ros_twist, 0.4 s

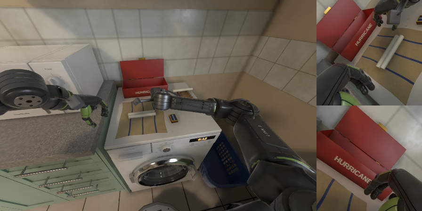R 597 -123 927, 43 -5 -90, 90 -10 43, 47, tips 15 16 124, 24 78 125, 6 78 126, -10 41 66, -22 40 59. L 447 135 994, 1 0 -100, -85 53 -1, 42, tips 15 -19 124, 24 -75 125, 6 -75 125, -10 -40 66, -22 -39 60. Base. Camera 105 -21 1306, 75 -19 -64, -25 -97 0

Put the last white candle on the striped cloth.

right_twist: {linear: {x: 0.125, y: -0.224, z: 0.010}, angular: {x: 0.03, y: 0.21, z: 0.06}}
right_gripper: {position: 0.047}
right_thumb: {thumb_x: 0.000, thumb_y: 0.000, thumb_z: 0.000}
right_index: {index_x: 0.000, index_y: 0.000, index_z: 0.000}
right_middle: {middle_x: 0.000, middle_y: 0.000, middle_z: 0.000}
right_ring: {ring_x: 0.000, ring_y: 0.000, ring_z: 0.000}
right_little: {little_x: 0.000, little_y: 0.000, little_z: 0.000}
left_twist: {linear: {x: 0.000, y: 0.000, z: 0.000}, angular: {x: 0.00, y: 0.00, z: 0.00}}
left_gripper: {position: 0.042}
left_thumb: {thumb_x: 0.000, thumb_y: 0.000, thumb_z: 0.000}
left_index: {index_x: 0.000, index_y: 0.000, index_z: 0.000}
left_middle: {middle_x: 0.000, middle_y: 0.000, middle_z: 0.000}
left_ring: {ring_x: 0.000, ring_y: 0.000, ring_z: 0.000}
left_little: {little_x: 0.000, little_y: 0.000, little_z: 0.000}
cmd_vel: {linear: {x: 0.000, y: 0.000}, angular: {z: 0.000}}
